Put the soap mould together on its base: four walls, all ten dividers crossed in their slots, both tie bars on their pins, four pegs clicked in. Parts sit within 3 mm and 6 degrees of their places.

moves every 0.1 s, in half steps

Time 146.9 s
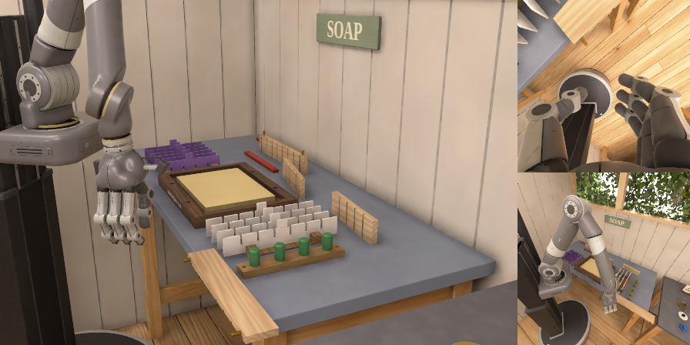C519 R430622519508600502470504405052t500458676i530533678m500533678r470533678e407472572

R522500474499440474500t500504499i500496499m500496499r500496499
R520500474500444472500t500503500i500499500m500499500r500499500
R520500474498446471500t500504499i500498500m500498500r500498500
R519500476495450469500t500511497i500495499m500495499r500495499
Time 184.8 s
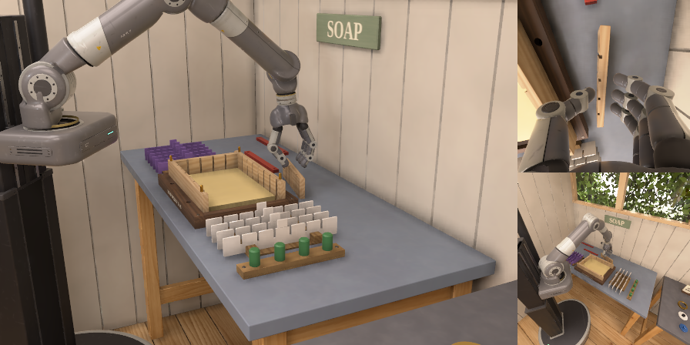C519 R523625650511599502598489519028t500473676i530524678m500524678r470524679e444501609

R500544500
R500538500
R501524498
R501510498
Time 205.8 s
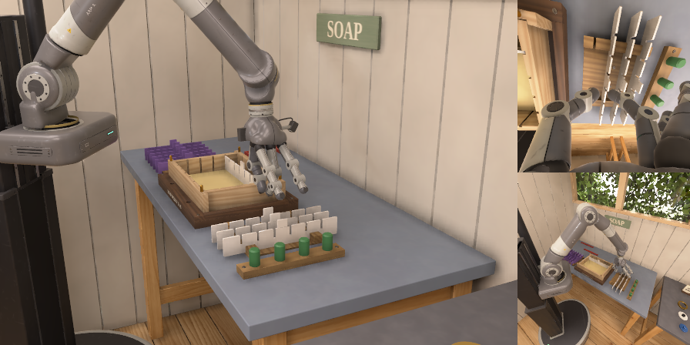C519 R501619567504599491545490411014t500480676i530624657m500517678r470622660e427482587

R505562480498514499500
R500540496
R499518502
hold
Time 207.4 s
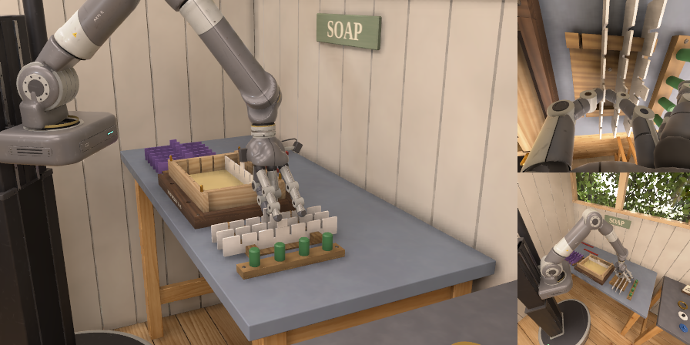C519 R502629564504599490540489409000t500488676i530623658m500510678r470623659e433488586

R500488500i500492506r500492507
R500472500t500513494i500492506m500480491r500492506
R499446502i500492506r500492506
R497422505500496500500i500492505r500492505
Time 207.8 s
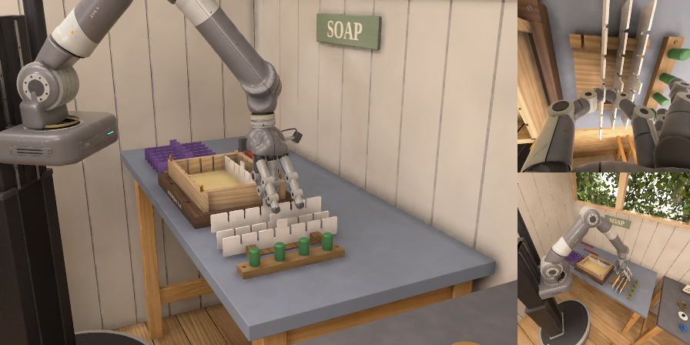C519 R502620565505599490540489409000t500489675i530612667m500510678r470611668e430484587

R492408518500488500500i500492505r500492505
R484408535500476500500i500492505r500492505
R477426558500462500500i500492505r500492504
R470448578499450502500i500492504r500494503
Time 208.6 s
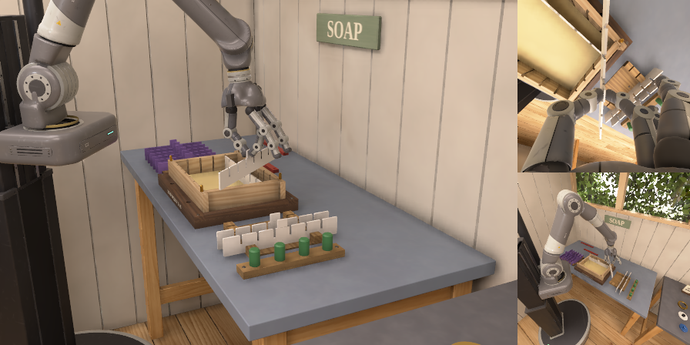C519 R489600597511599495590488459000t500489675i530595676m500510678r470596676e407468593

R461500602500434500500
R458500603502436501500
R461502602502436501500
R462506596502438501500
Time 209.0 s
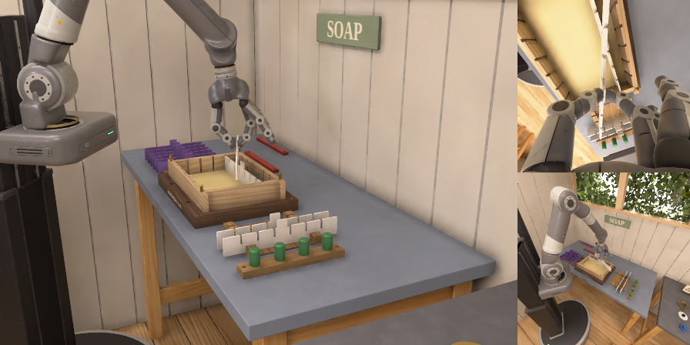C519 R481600617512599500599488502000t500489675i530595676m500510678r470595676e401466597

R466520585502446501500
R473532570500454500500
R482532547500468500500
R491522527502482501500
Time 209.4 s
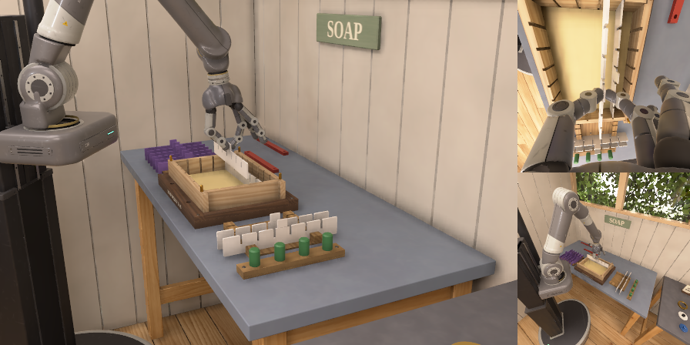C519 R475606633512599503592488537000t500489675i530595676m500510678r470595676e404467599

R496510511
hold
hold
hold
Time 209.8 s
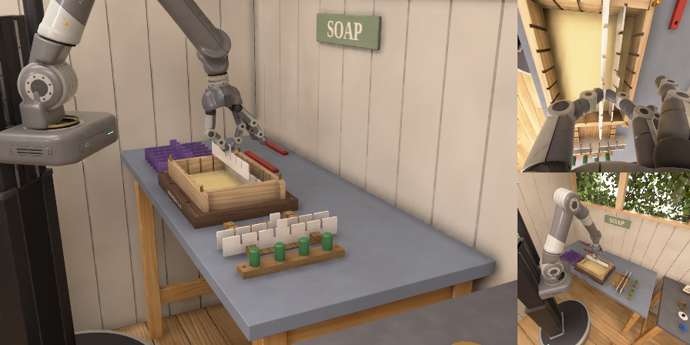C519 R474607634511599504591488539000t500489675i530595676m500510678r470595676e405468599

R501502498504500500500
R499504497506500501500
R498508499e510504487
R500512500
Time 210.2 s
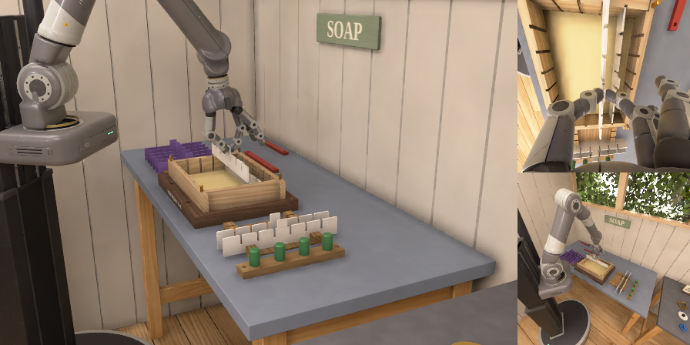C519 R474608634511599507591488539000t500489675i530595676m500510678r470595676e406468597

R502510497
R501506494
R499510497498500499500
R499514502497500498500
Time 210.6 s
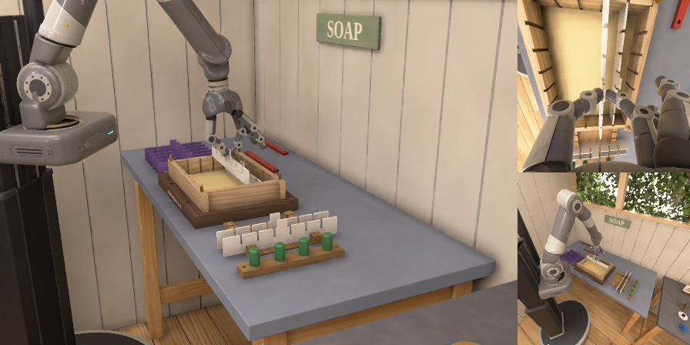C519 R474610633511599507591488539000t500489675i530595676m500510678r470595676e408469597

hold
hold
R498498499
hold
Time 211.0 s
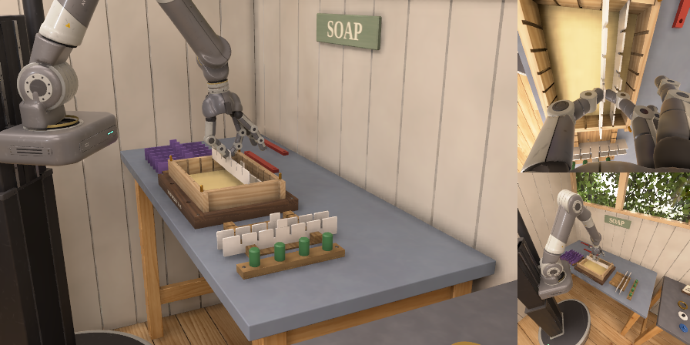C519 R474611633511599505591487539000t500489675i530595676m500510678r470595676e409469598

R500502500
R499512502498500499500
R496524502
R499536502
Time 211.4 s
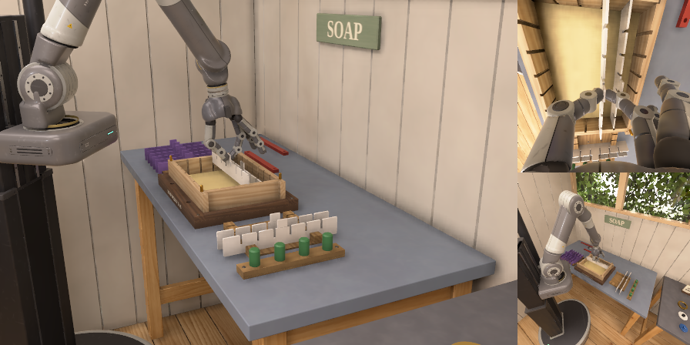C519 R474615634512599505591487539000t500489675i530595676m500510678r470595676e410470599

R500540500
R500532500
R498522499
R498510499
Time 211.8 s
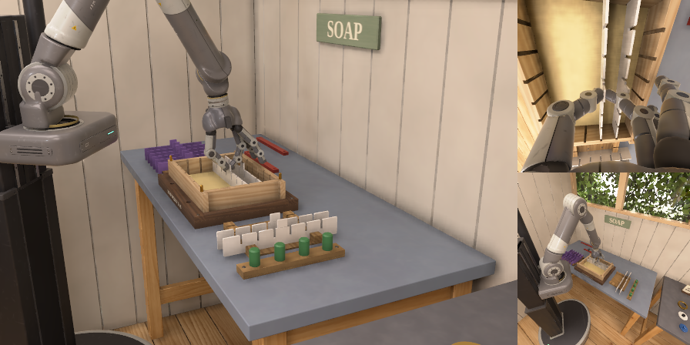C519 R474622634512599505591487539000t500489675i530595676m500510678r470595676e416473601

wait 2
Rt500509496m500485493r500499500
R500500500t500503499m500495498r500499500
R500498500t500499500m500501500r500501500
R500496500t500498500m500502500r500501500
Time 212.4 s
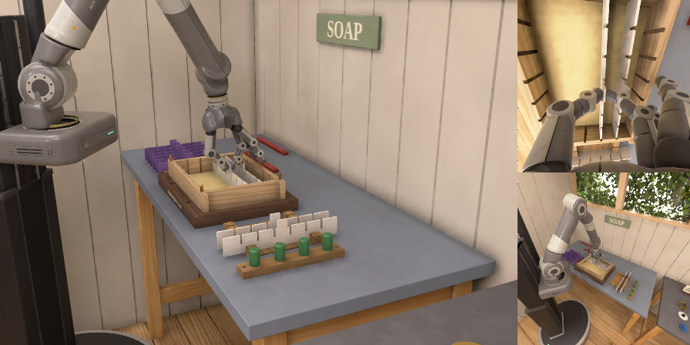C519 R474621634512599505591487539001t500487676i530595676m500512678r470595676e416473601

R501486498t500497500m500503500
R503472495500502500500t500496500m500503500
R508460479500512500500t500494500i500514492m500505500r500514492
R516456461500522500500i500517491r500517491
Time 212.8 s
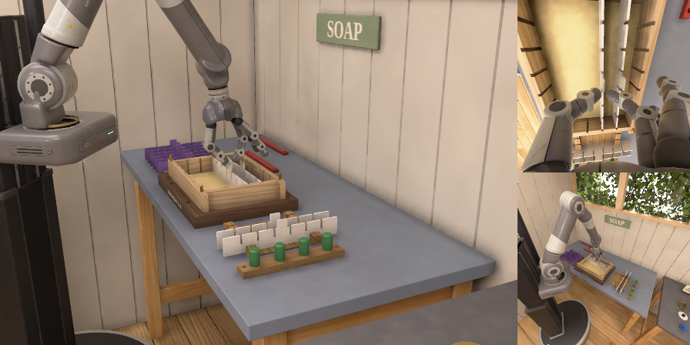C519 R475615631512599504593487533010t500483676i530601673m500516678r470602673e412471599

R526470436500536500500i500517490m500502500r500517490
R534488415499548502500i500516489m500501500r500515489
R540498401499558502500i500512491r500512490
R545500392500564500500i500510492r500510492
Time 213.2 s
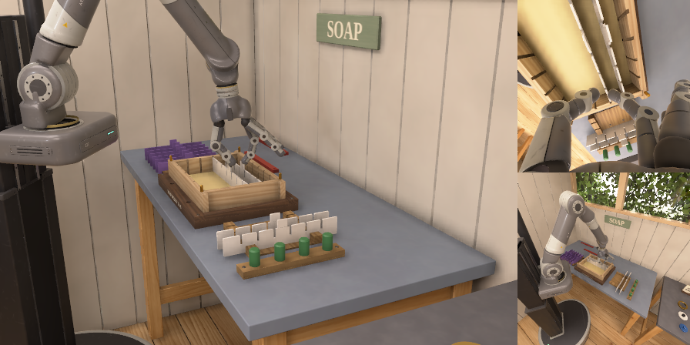C519 R483612611512599499599488495014t500481676i530621660m500517678r470620660e410470596

R544500389500564500500
R545500387500564500500
R545500387500564500500
R545500387500564500500
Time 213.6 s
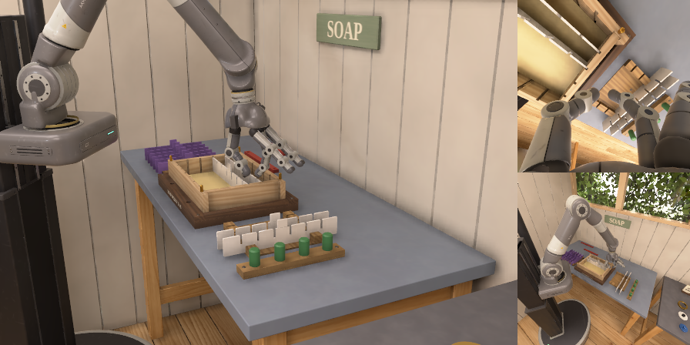C519 R494612586510599494584489447014t500481676i530624658m500518678r470625657e416473591

R546500386498564499500
R544504389498562499500
R539518402500554500500
R534536418500546500500
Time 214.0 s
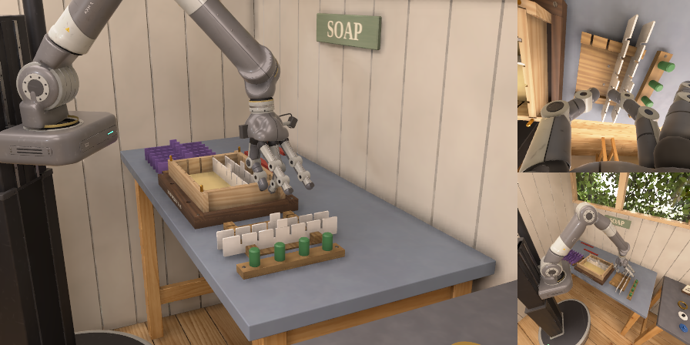C519 R503615563505599491552490416014t500481676i530624658m500518678r470625657e425480587

R526556441498534499500
R516568461498522499500
R507558481498510499500
R501536494
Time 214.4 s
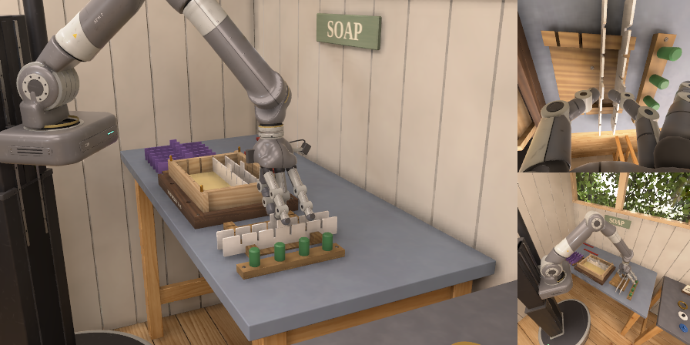C519 R506628555503599490539490409014t500481676i530624657m500518678r470625657e435490583

R499516502
R498504503
hold
hold
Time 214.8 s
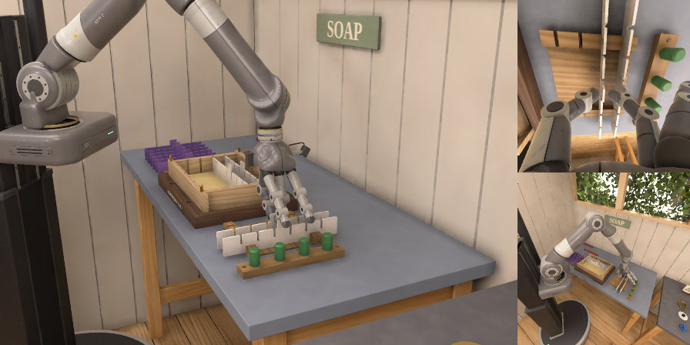C519 R506629555504599490540489409014t500481676i530624657m500518678r470625657e436491584

Rt500504500m500496500
Rt500505500m500495500
Rm500495500
Rt500505500m500495500
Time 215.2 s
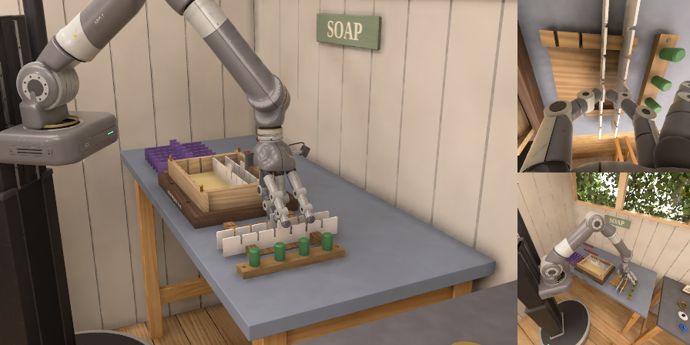C519 R506629555504599490540489409006t500484676i530624657m500514678r470625657e436491584

Rt500505500m500495500
Rt500505500m500495500
Rt500502499m500496498
Rt500506497i500498502m500488495r500495504
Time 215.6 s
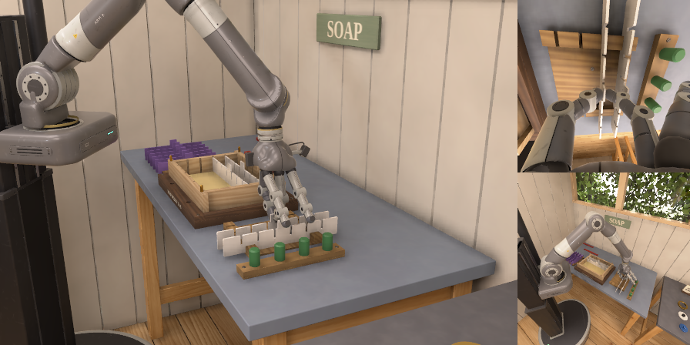C519 R506629555504599490540489409001t500487676i530624657m500511679r470625657e436491584

Rt500511494i500494505m500481490r500493506
Rt500512494i500491508m500480490r500493506
R500498500t500513494i500492507m500480490r500492506
R500486500i500492506r500492506
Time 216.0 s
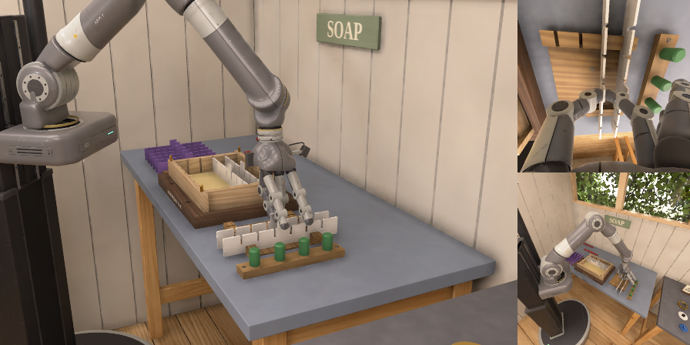C519 R506628555504599490540489409000t500488675i530616665m500509678r470615665e436491584

R500470500i500492505r500492506
R499442502r500492505
R496418507500496500500i500499501r500492505
R487406522500486500500r500492505
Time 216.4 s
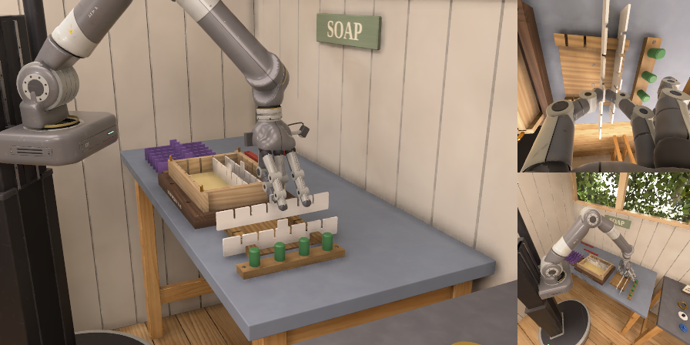C519 R505614556505599490542489410000t500488675i530604673m500509678r470606671e430484585

R476408541500476500500r500492504
R464428565500462500500
R455452585499448502500
R447476599499440502500r500495502
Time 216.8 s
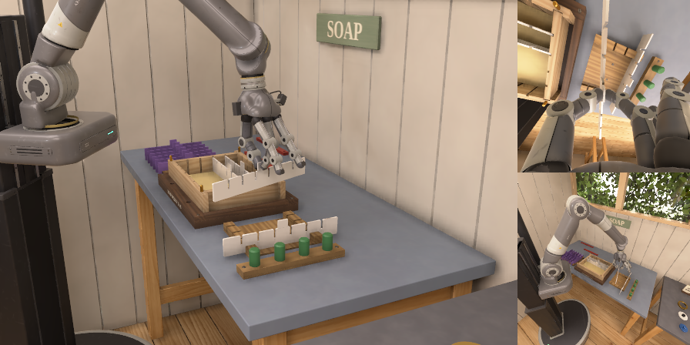C519 R497600572509599491569487429000t500488675i530607671m500509678r470598675e414473589

R443494605501438503500
R439500608501436503500
R441500609499434502500
R441500609500434500500
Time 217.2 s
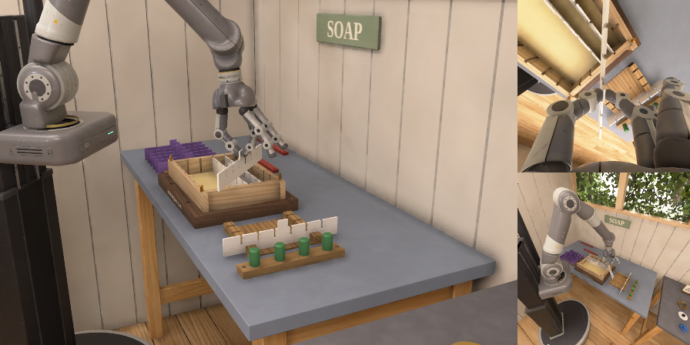C519 R483600596512599496595487472000t500488675i530607671m500509678r470595676e402466594

R440500606502436501500
R441502604501436503500
R444506604501438503500
R451520592502446501500
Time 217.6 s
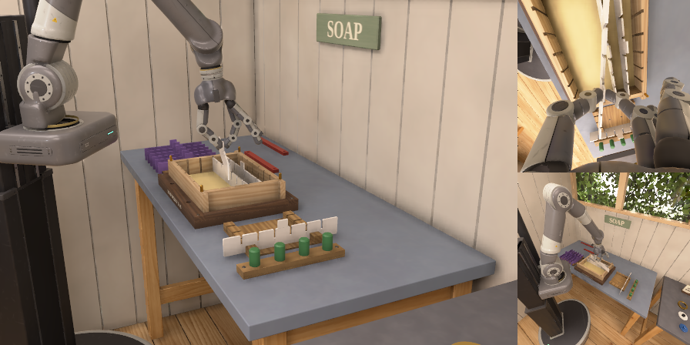C519 R472600617512599500598488515000t500488675i530607671m500509678r470595676e395463597

R459530573502456501500
R472530551502468501500
R484524530502482501500
R492514514502492501500
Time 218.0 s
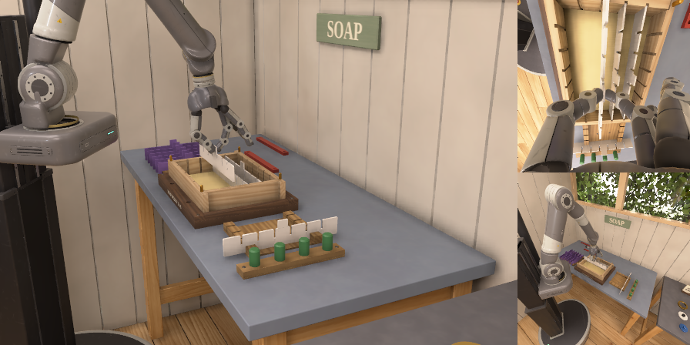C519 R465607630511599504591488540000t500488675i530607671m500509678r470595676e397464600

hold
hold
hold
R503500499504500500500
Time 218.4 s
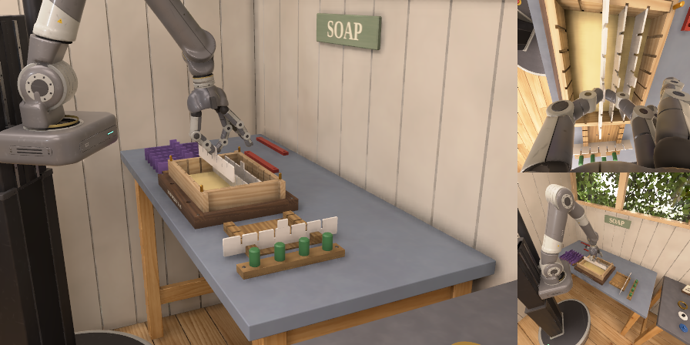C519 R465607630511599504591488540000t500488675i530607671m500509678r470595676e398464600

R503502499506500501500
R502508497
R501512498
R501510498
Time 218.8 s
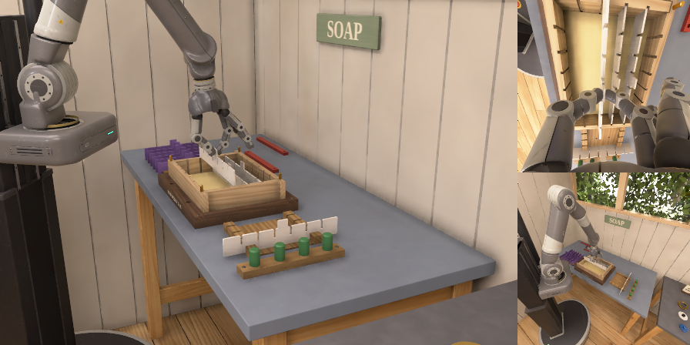C519 R465609630510599507591488540000t500488675i530607671m500509678r470595676e399465599

R501506494
R500510496
R499514502498500499500
R499508502497500498500
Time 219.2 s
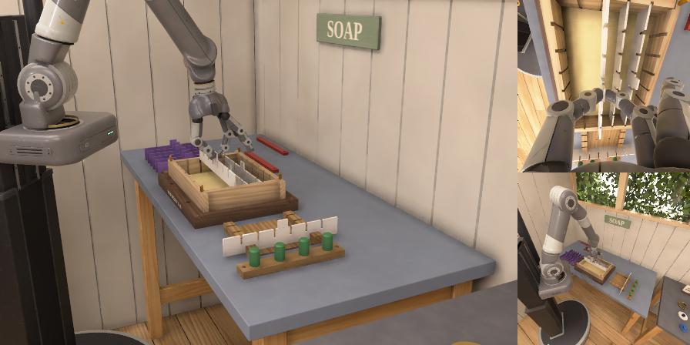C519 R465611629511599506591488540000t500488675i530607671m500509678r470595676e401466599

R499502502
hold
hold
R499510502
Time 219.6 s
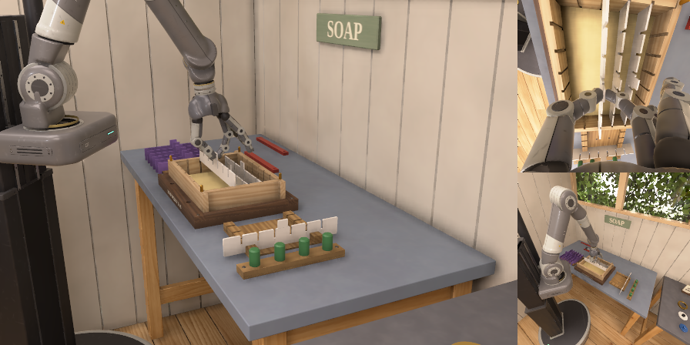C519 R465612629511599505591488540000t500488675i530607671m500509678r470595676e401466600

R496524502498500499500
R497536501
R500540500
R500534500
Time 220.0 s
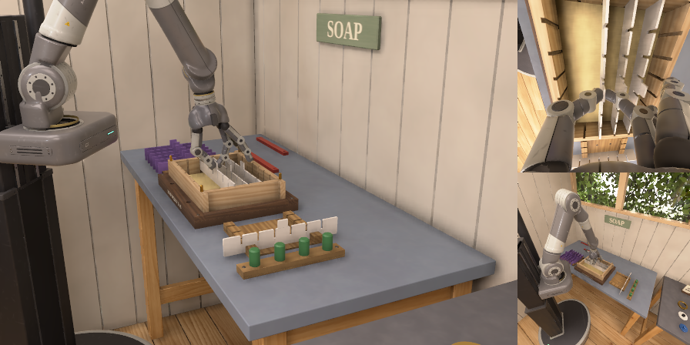C519 R465620630511599505591488540000t500488675i530607671m500509678r470595676e407469601

R498522499
R498508499
hold
hold
R500500500
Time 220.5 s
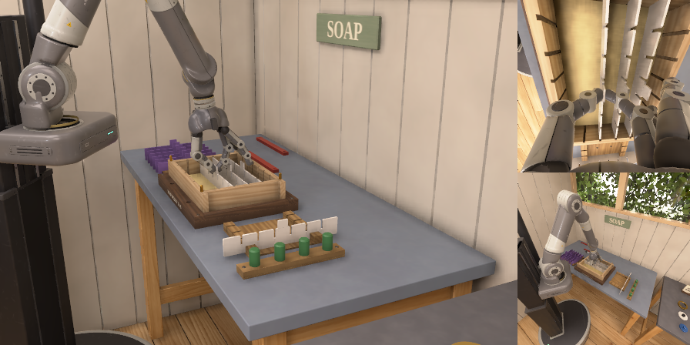C519 R465622630512599505591488540000t500488675i530607671m500510678r470595676e409470602

Rt500509496m500485493
Rt500503499i500501500m500495498
R500498500t500499500m500501500
Rt500498500m500502500
R500496500t500497500i500501500m500503500
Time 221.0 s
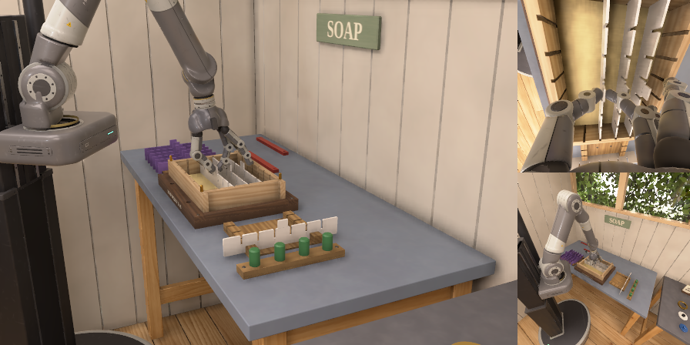C519 R465621630512599505591488540003t500486676i530607671m500512678r470595676e409470602

R501484498t500496500m500503500
R504470493500504500500t500494500i500508495m500505500r500514493
R511458477500514500500t500496500i500511491r500520489
R524458456499524502500t500497500i500510492r500522486
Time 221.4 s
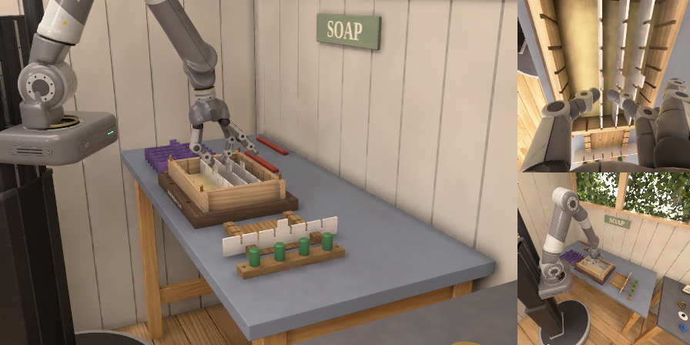C519 R466615627512599504593487536011t500482676i530611668m500516678r470606671e404467600

R540474428499538502500r500515489
R551490405500550500500i500506495r500511491
R557500392500558500500i500513489e525512473
R562500388500562500500r500504497
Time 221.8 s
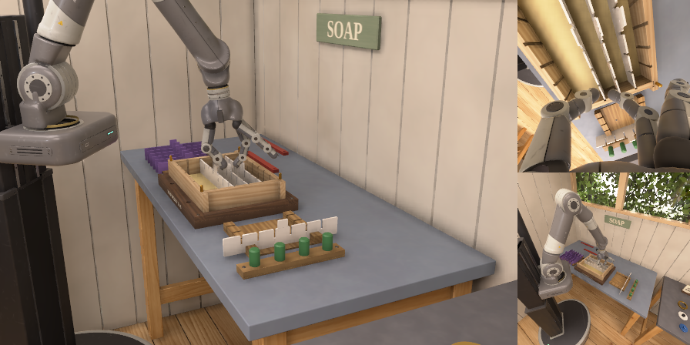C519 R477612608512599500599488500013t500480676i530615665m500517678r470622659e406468595

R561500385500562500500r500502498
R563500386500562500500i500505496r500501499
R563500386498562499500i500505496
R563500386498560499500i500503497
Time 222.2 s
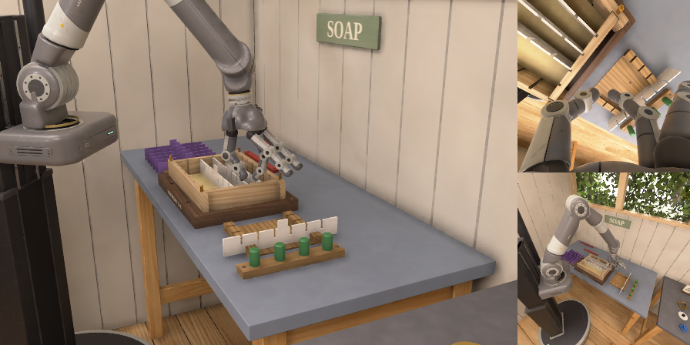C519 R492612579510599494585489449014t500480676i530624658m500517678r470624657e414473590

R563500386500562500500
R560502387500560500500
R557514395498556499500i500503497
R550530407498550499500i500504496
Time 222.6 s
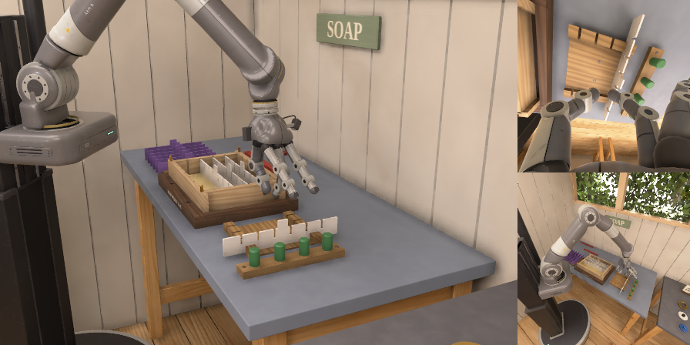C519 R505614554505599491554490416014t500480676i530622660m500517678r470624657e427482585

R538554432498536499500
R524572456499524497500
R510562478498512496500i500503497
R503540495
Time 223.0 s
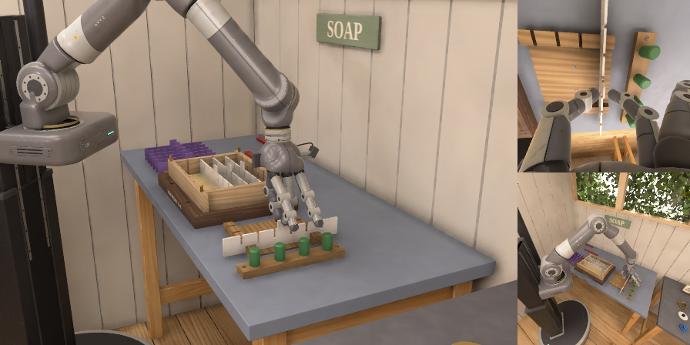C519 R510627546504599490539489409014t500480676i530622660m500517678r470624657e437493581

R501518503
hold
hold
R500500500500500500500
R500500500i500503497
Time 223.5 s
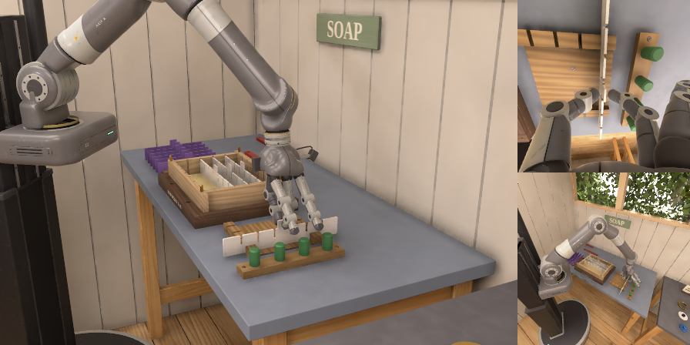C519 R510629546505599490539489409014t500480676i530621660m500517678r470624657e438494581

hold
Rt500504500m500496500
Ri500504496m500495500
Rt500504500m500495500
Rt500504500m500495500
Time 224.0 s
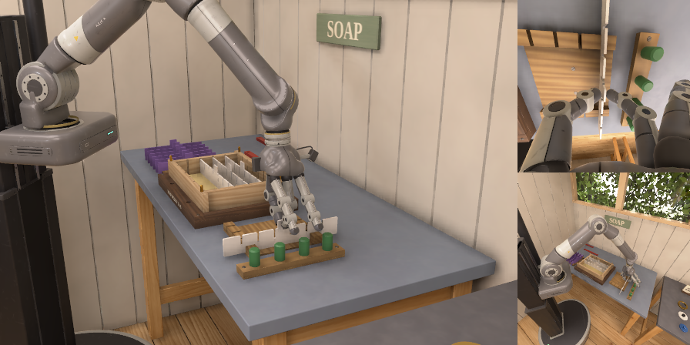C519 R510629546505599490540489409006t500484676i530620661m500513678r470624657e438494581

Rt500504500m500495500
Rt500504500m500495500
Rt500501500m500498499
Rt500505498i500503497m500491496r500498502
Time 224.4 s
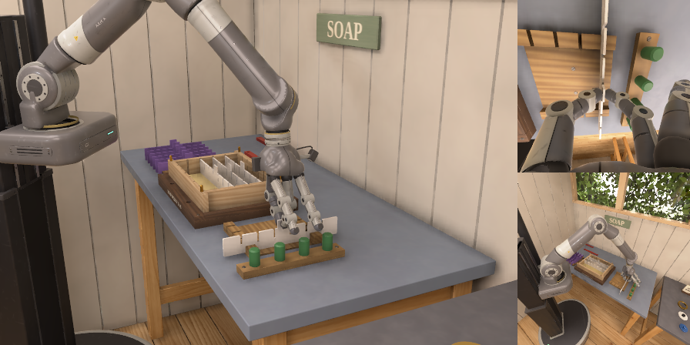C519 R510629546505599490540489409001t500486676i530620661m500510679r470624657e438494581

Rt500509496i500499500m500484492r500494505
Rt500512494i500496503m500480490r500493506
R500498500t500512494i500494504r500492506
R500486500t500513494i500496503m500480490r500492506
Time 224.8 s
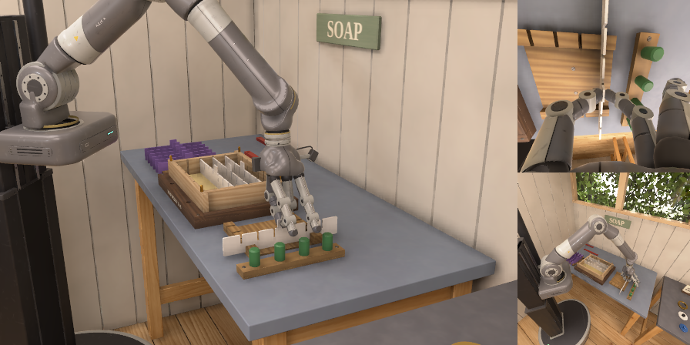C519 R510628546505599490540489409000t500487675i530610669m500509678r470616664e438494581

R500470500i500498501r500492506
R497444501t500512495i500501500r500492505
R494422506500496500500i500501499r500492505
R486408520500488500500r500492505
